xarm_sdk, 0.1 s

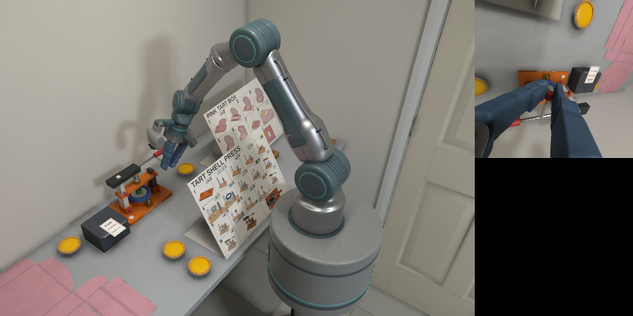R 583 -93 213, 28 29 -92, 42 82 39, 12. Base. Camera -8 939 1119, 24 -76 -60, -96 -30 0
arm.set_servo_cartesian([582.9, -92.9, 212.6, 157.2, 6.2, 150.1])
arm.set_gripper_position(110)
base.move(0.0, 0.0, 0.0)

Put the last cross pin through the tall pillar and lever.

arm.set_servo_cartesian([613.6, -43.7, 194.5, 159.2, 7.9, 156.5])
arm.set_gripper_position(1)
